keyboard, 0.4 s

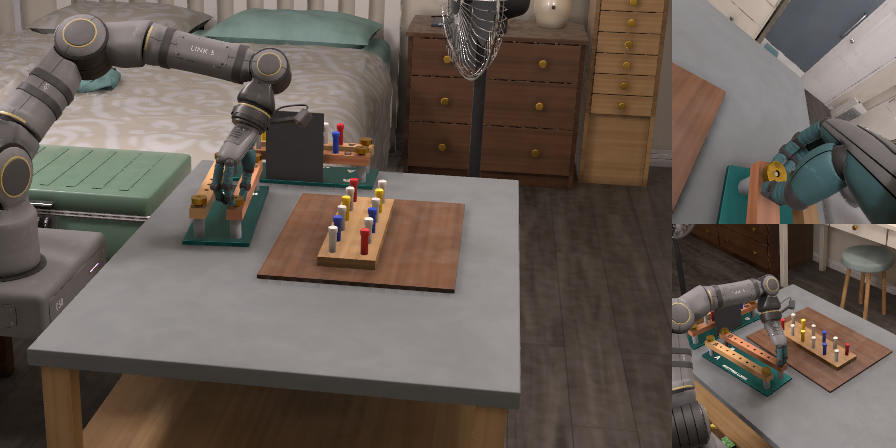R -151 583 1722, 0 100 0, -58 -1 -81, 18, tips 12 23 104, 17 54 105, 3 53 104. Base. Camera 662, 1 34 94, 100 -2 0

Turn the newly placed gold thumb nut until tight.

> f1 s1 q25 z2 thumb -3 -19 6 index 0 10 2 middle 0 4 1
